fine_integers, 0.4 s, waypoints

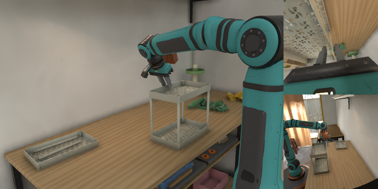R 522 -364 247, -9 -52 -85, 99 -17 0, 26. Base. Camera -16 685 518, 53 -81 -26, -84 -54 -4
52195,-36390,24688,20786,17576,-5969,2630,0,0,0

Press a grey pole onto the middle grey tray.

56306,-30257,28363,21760,18216,-4534,2330,-11,-23,-1
